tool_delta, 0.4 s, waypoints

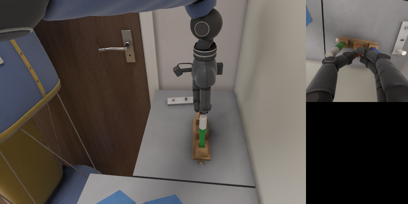R 115 449 543, 1 100 0, 5 0 100, 0, tips 0 -11 176, 15 7 176, -15 17 179. Camera 590, -6 60 80, 100 9 0

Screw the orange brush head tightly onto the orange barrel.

R503502502500500590499t500508497i500498499m500489496
